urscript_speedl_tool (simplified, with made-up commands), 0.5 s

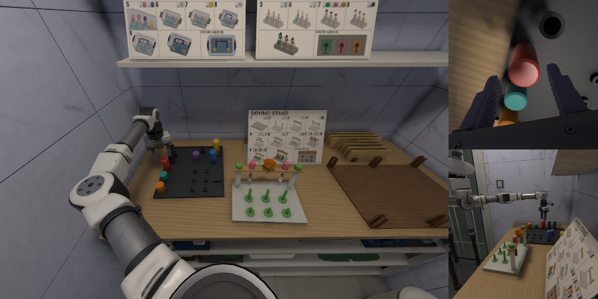R -307 520 568, -1 100 0, 86 1 50, 53. Base. Camera 636, 0 65 76, 100 0 0

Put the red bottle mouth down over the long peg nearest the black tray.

speedl(in_tool([-0.002, 0.002, 0.069, -0.01, -0.01, 0.00]), a=5)
rq_move(132)
set_base([0.000, 0.000, 0.000])
